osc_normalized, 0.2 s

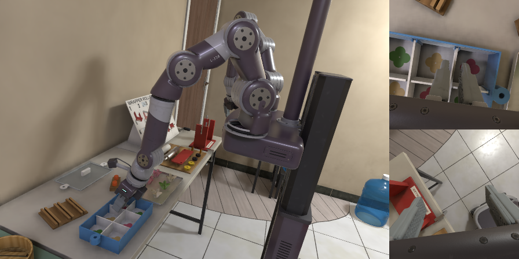R 208 -417 231, -16 -42 -89, -94 35 0, 94. L 393 334 48, 43 3 -90, 6 -100 -1, 18. Base. Camera -31 905 575, 31 -89 -32, -92 -37 13

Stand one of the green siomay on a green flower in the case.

[0.000, 0.000, 0.000, 0.000, 0.000, 0.000, -1.00, 0.009, -0.030, 0.168, -0.002, 0.019, 0.015, 0.00, 0.000, 0.000, 0.000]
